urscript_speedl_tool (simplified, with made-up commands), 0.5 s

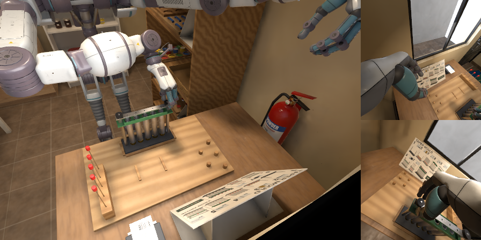R -38 560 679, 1 100 -1, 50 -1 -87, 33, tips 18 31 153, 34 83 154, 10 86 155. L 370 211 536, -53 85 4, -21 -18 96, 42, tips 22 -27 153, 30 -89 155, 6 -89 154. Base. Camera 807, 3 71 71, 100 -4 0

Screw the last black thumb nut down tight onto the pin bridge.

right: speedl(in_tool([0.000, 0.000, 0.000, 0.00, 0.00, -0.17]), a=5)
right: rq_move(183)
right: set_thumb([0.004, 0.003, 0.000])
right: set_index([0.001, -0.003, 0.000])
right: set_middle([-0.002, -0.003, 0.001])
left: speedl(in_tool([0.000, 0.000, 0.000, 0.00, 0.00, 0.00]), a=5)
left: rq_move(164)
left: set_thumb([0.000, 0.000, 0.000])
left: set_index([0.000, 0.000, 0.000])
left: set_middle([0.000, 0.000, 0.000])
set_base([0.000, 0.000, 0.000])
